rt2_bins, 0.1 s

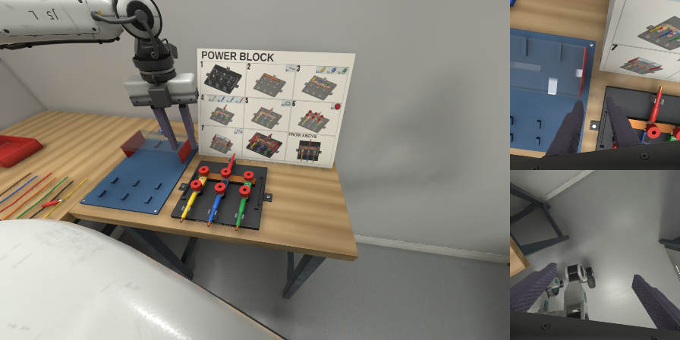R 331 -328 185, 0 0 -100, -36 -93 0, 128. L 399 367 87, 0 1 -100, 55 -84 -1, 38. Base. Camera 143 35 365, 63 30 -71, 43 -90 0

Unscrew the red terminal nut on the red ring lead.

0 128 128 128 128 128 128 0 127 112 127 128 128 89 185 128 128 128
